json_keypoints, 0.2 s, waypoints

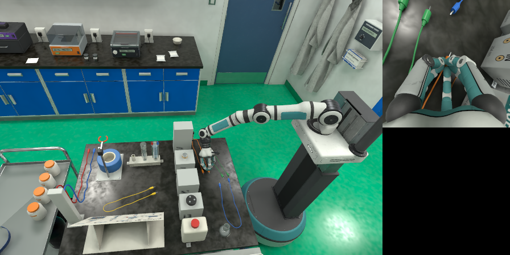R 661 -36 17, -9 65 -75, 97 -10 -20, 8, tips 0 -12 146, 10 -4 146, 8 10 146, -4 10 145, -10 -6 145. Base. Camera 967 848 1330, -12 -70 -71, -99 10 8
{"arm": {"points": [672.0, -114.5, 107.6, 647.7, -35.0, 19.9, 675.1, -37.8, 14.4], "thumb": [0.0, -12.2, 146.2], "index": [10.3, -3.6, 146.0], "middle": [8.3, 9.6, 145.8], "ring": [-4.4, 10.3, 145.5], "little": [-10.3, -6.0, 145.0]}, "base": [0.0, 0.0, 0.000]}

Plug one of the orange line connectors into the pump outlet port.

{"arm": {"points": [670.0, -113.6, 106.3, 650.2, -33.7, 18.5, 669.7, -35.7, 14.5], "thumb": [0.0, -8.2, 144.1], "index": [5.7, -1.6, 143.7], "middle": [4.9, 6.7, 143.7], "ring": [-3.8, 5.5, 143.7], "little": [-7.4, -2.2, 143.5]}, "base": [0.1, 0.2, 0.000]}
